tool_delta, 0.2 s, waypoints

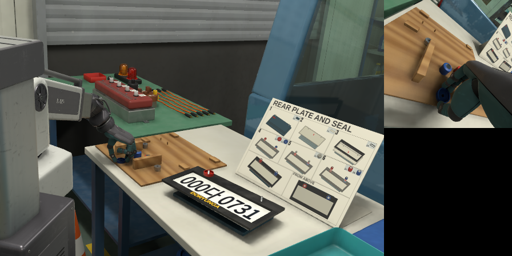R -201 622 1371, 1 100 0, 95 0 30, 27, tips 15 22 122, 24 64 123, 6 63 123, -9 31 76, -18 32 68. Base. Camera 1444, 3 34 94, 100 -8 0

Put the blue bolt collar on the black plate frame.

R500499497501500500485t501508498i499496499m499496499r500499496l501499496 B500500500
